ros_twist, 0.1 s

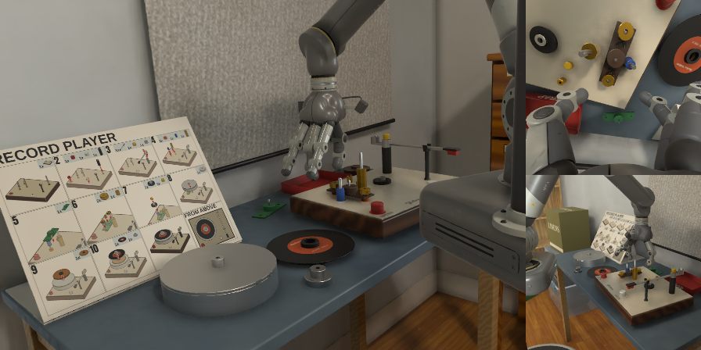R 554 137 118, -2 4 -100, -60 80 4, 90, tips 0 -56 175, 30 123 159, 0 57 178, -30 125 157. Base. Camera -485 604 390, 93 -28 -24, -31 -95 -9

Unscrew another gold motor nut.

twist: {linear: {x: 0.009, y: 0.029, z: 0.017}, angular: {x: 0.00, y: 0.01, z: -0.71}}
gripper: {position: 0.143}
thumb: {thumb_x: 0.000, thumb_y: -0.101, thumb_z: 0.000}
index: {index_x: 0.000, index_y: 0.000, index_z: 0.000}
middle: {middle_x: 0.000, middle_y: 0.083, middle_z: -0.001}
ring: {ring_x: 0.000, ring_y: 0.000, ring_z: 0.000}
cmd_vel: {linear: {x: 0.000, y: 0.000}, angular: {z: 0.00}}
